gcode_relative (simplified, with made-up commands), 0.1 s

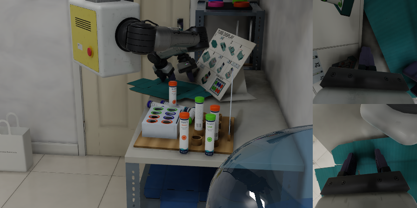R 458 223 885, 50 15 -85, 34 -94 3, 50. L 565 163 880, 18 -34 -92, -89 35 -30, 0. Base. Camera -741 -1607 1528, 49 80 -34, 85 -53 0

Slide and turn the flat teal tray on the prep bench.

T1 G91 G1 X0.0 Y0.0 Z0.0 A0.0 B0.0 C0.0 S50.0
T2 G91 G1 X4.4 Y-1.7 Z-0.3 A0.3 B-0.2 C-0.6 S0.0
